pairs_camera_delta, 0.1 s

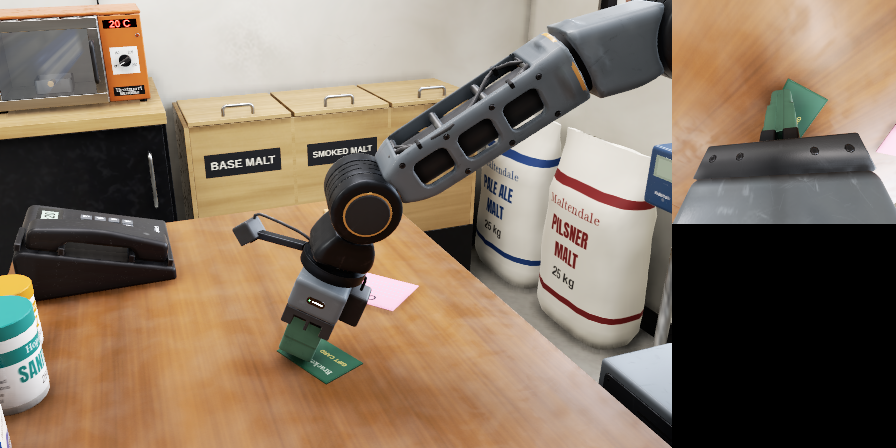R -40 132 723, -35 84 42, 20 -38 90, 0. Camera 419, -2 -92 -39

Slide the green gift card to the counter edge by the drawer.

position x=+28 y=+5 z=+9 rotation rx=+0.1 ry=+0.6 rz=-1.4 grip=+1
